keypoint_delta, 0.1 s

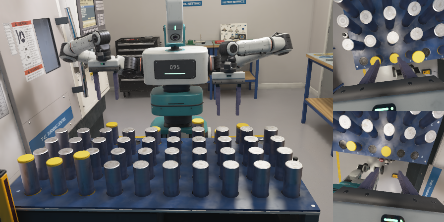R -277 386 1304, 0 100 0, -100 0 8, 70. L 236 441 1192, -2 98 -17, -100 0 8, 66. Camera 579, -1 34 94, 100 4 0

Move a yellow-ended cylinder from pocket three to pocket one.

R500500500499500500499500499 L482523500495500501504500500
